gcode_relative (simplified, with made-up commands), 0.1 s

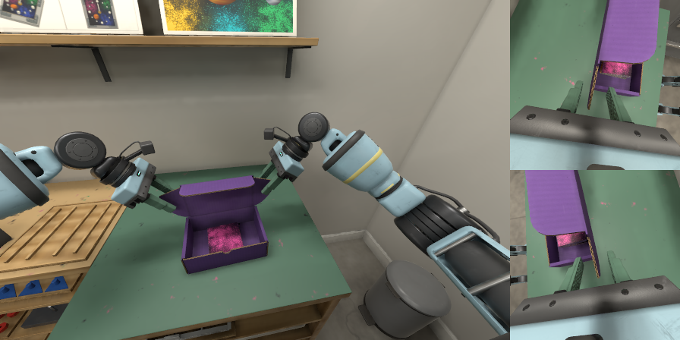R 603 -131 160, 8 57 -82, 100 -1 9, 44. L 594 129 156, 9 -58 -81, -100 -1 -9, 44. Base. Head -12 34. Camera 209 -19 485, 81 -17 -56, -21 -98 0

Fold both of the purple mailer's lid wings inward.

T1 G91 G1 X-0.2 Y0.2 Z-0.8 A0.0 B0.0 C0.0 S4.2
T2 G91 G1 X-0.3 Y-0.3 Z0.2 A0.0 B0.0 C0.0 S3.8
